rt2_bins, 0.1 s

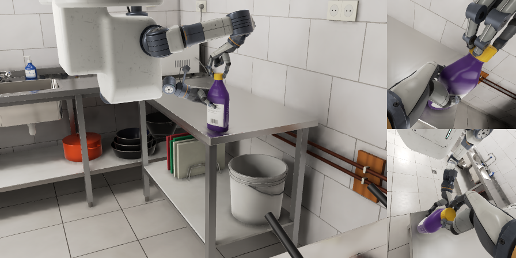R 387 16 828, 0 0 -100, -77 64 0, 29, tips 25 25 124, 23 70 125, 5 67 124, -10 42 56, -22 42 51. L 382 19 700, 50 -71 -50, -82 -58 0, 53, tips 15 -14 125, 20 -82 125, 4 -83 125, -14 -84 121, -28 -81 109. Camera -364 -1350 1130, 40 86 -33, 91 -42 -1

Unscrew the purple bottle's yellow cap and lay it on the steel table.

0 128 128 128 128 128 144 218 127 128 128 128 127 127 128 128 128 128 128 128 128 128 128 128 128 128 128 128 128 153 128 128 128 128 128 128 128 128 128 128 128 128 128 128 128
